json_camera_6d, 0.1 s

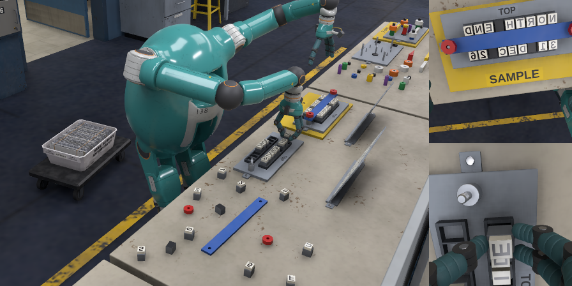R 276 -32 1847, -4 86 50, 85 29 -44, 21, tips 0 -19 145, 12 19 147, -12 19 146. L 441 -354 2034, -4 86 50, -68 35 -65, 126, tips 0 75 145, 12 -74 147, -12 -74 147. Base. Camera 954, 4 -86 -51
{"right": {"position": [0.276, -0.032, 1.847], "rotation": [0.529, -0.409, 0.743, 0.848, 0.292, -0.442], "gripper": 0.021, "thumb": [0.000, -0.019, 0.145], "index": [0.012, 0.019, 0.147], "middle": [-0.012, 0.019, 0.146]}, "left": {"position": [0.441, -0.354, 2.034], "rotation": [0.735, 0.366, -0.571, -0.677, 0.347, -0.649], "gripper": 0.126, "thumb": [0.000, 0.075, 0.145], "index": [0.012, -0.074, 0.147], "middle": [-0.012, -0.074, 0.147]}, "base": [0.000, 0.000, 0.000]}

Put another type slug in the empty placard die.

{"right": {"position": [0.274, -0.028, 1.850], "rotation": [0.536, -0.407, 0.740, 0.843, 0.296, -0.449], "gripper": 0.007, "thumb": [0.000, -0.011, 0.142], "index": [0.012, 0.012, 0.145], "middle": [-0.012, 0.012, 0.144]}, "left": {"position": [0.441, -0.354, 2.034], "rotation": [0.735, 0.366, -0.571, -0.677, 0.347, -0.649], "gripper": 0.126, "thumb": [0.000, 0.075, 0.145], "index": [0.012, -0.074, 0.147], "middle": [-0.012, -0.074, 0.147]}, "base": [0.000, 0.000, 0.000]}
